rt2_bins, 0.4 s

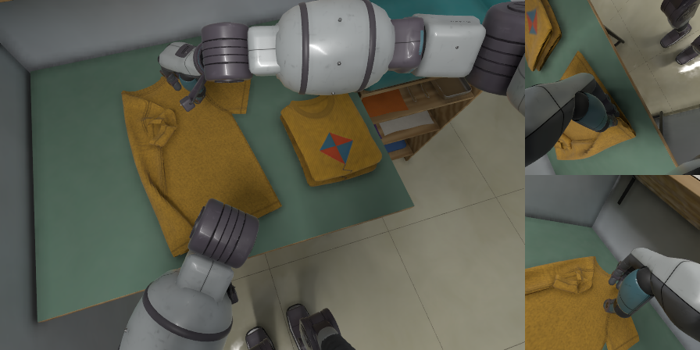R 698 2 123, 14 1 -99, 90 41 13, 36, tips 21 30 153, 30 86 154, 6 86 154. L 382 102 35, 29 64 -71, -19 77 61, 0, tips 19 -51 153, 30 -63 155, 6 -58 153. Base. Camera 212 43 721, 34 -17 -93, -42 -91 2

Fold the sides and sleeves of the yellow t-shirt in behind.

0 129 135 128 128 128 121 193 128 132 128 128 125 128 128 125 128 128 128 128 128 128 128 255 128 128 128 128 128 128 128 128 128 128 128 128
